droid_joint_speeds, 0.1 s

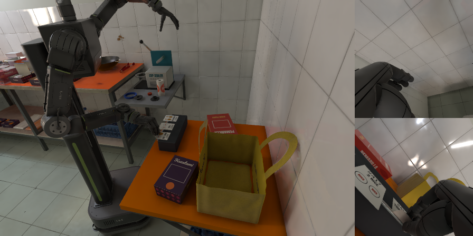R joints -28 21 -25 116 -69 -66 81, 355 -267 75, 41 -43 -80, 74 -36 57, 0, tips 13 32 105, 18 44 106, 4 44 106, -10 42 102, -23 43 92. L joints 135 45 -117 111 88 -68 65, 522 163 481, 0 0 -100, -100 0 0, 81, tips 13 10 103, 18 -89 104, 3 -90 105, -11 -90 102, -24 -88 86. Torso joints 882. Base. Camera 357 -1030 622, 12 84 -53, 98 -19 -8

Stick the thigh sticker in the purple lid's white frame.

[0.00, 0.00, 0.01, 0.05, 0.03, -0.01, -0.05, 1.00, 0.000, 0.009, -0.004, 0.000, 0.000, 0.000, -0.001, -0.010, -0.003, -0.001, 0.013, 0.003, 0.000, 0.000, 0.000, 0.00, 0.01, 0.00, 0.01, 0.00, 0.00, 0.00, 0.00, 0.000, 0.000, 0.000, 0.000, 0.000, 0.000, 0.000, 0.000, 0.000, 0.000, 0.000, 0.000, 0.000, 0.000, 0.000, 0.000, 0.000, 0.000, 0.00]
